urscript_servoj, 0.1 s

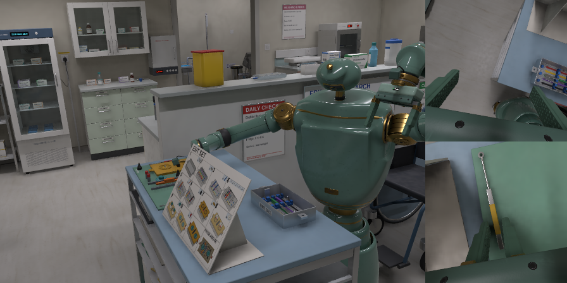R joints 54 62 -36 97 88 -105 -98, 562 -454 28, 31 -15 -94, -45 -90 0, 20. L joints 143 58 -85 105 152 -121 73, 477 262 389, 41 -17 -90, -38 -93 1, 110. Torso joints 231. Base. Camera 1574 505 679, -75 -60 -29, -61 79 -5
servoj([0.9430, 1.0770, -0.6334, 1.6904, 1.5365, -1.8403, -1.7154]) # right
rq_move(209) # right
servoj([2.4988, 1.0044, -1.4759, 1.8292, 2.6444, -2.1161, 1.2657]) # left
rq_move(0) # left
set_torso([0.231])
set_base([0.000, 0.000, 0.0000])

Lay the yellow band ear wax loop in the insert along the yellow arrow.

servoj([0.9346, 1.0731, -0.6340, 1.6849, 1.5238, -1.8266, -1.7234]) # right
